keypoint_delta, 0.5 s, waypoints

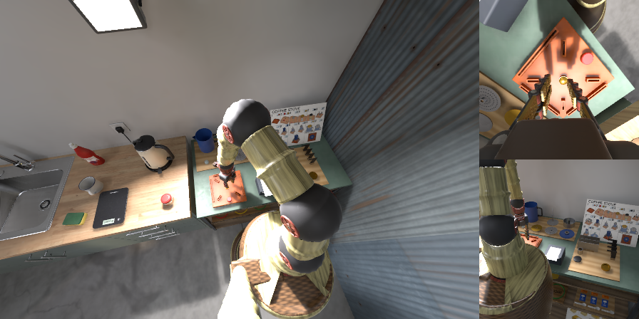R -64 943 375, 0 100 0, -52 0 -86, 36. Base. Camera 1895, 0 87 50, 100 0 0

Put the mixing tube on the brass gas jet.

R597487536471500523532501479 B500500500
